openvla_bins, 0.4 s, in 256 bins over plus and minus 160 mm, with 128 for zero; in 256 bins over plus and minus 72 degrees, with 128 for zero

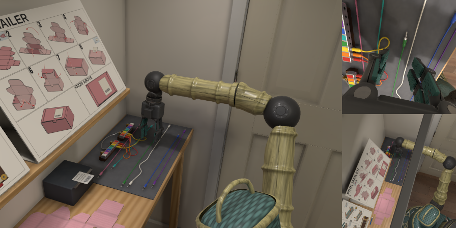R -86 88 1311, -11 92 38, 91 25 -34, 54. Base. Camera 763, 6 -87 -48

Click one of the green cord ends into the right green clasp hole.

129 129 130 128 127 127 123 128 128 128
